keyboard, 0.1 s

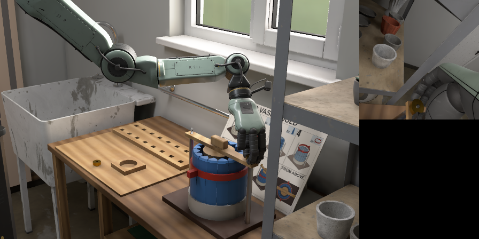R 207 570 1220, 0 100 0, 16 0 -99, 19, tips 13 37 148, 33 73 150, 9 75 150, -13 51 68. Camera 814, 0 35 94, 100 0 0

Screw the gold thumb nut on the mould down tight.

> e1 x15 thumb 1 0 0
